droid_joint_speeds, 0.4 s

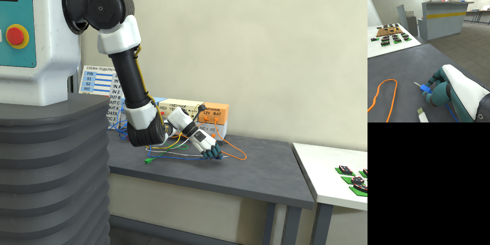R joints 12 14 70 -36 -96 157, 390 -499 32, 33 -52 -79, -84 -54 0, 5, tips 15 31 124, 16 59 125, 7 45 63, -10 41 57, -21 41 52. Torso joints 416. Base. Camera -613 -406 395, 97 5 -23, 7 -100 6

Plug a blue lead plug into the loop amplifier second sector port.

[-0.35, 0.04, 1.03, -0.03, -0.14, -0.72, 1.00, 0.002, 0.022, -0.010, 0.003, -0.022, -0.010, 0.000, 0.000, 0.000, 0.001, 0.004, -0.002, 0.000, 0.000, 0.000, 0.000, 0.000, 0.000, 0.000]
